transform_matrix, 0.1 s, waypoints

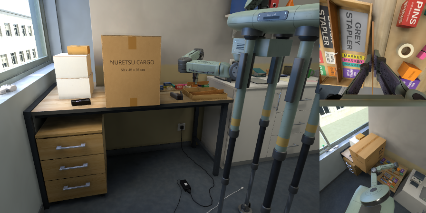R 762 -159 834, 0 0 -100, 99 -17 0, 3. Base. Camera -499 1004 1194, 80 -51 -33, -53 -85 2
matrix: 0.169 0.986 0.005 0.762 0.986 -0.169 0.003 -0.159 0.004 0.004 -1.000 0.834; gripper: 0.003
base: 0.000 0.000 0.000

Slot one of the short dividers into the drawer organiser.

matrix: -0.274 0.962 -0.007 0.722 0.962 0.274 0.005 -0.152 0.006 -0.005 -1.000 0.841; gripper: 0.000
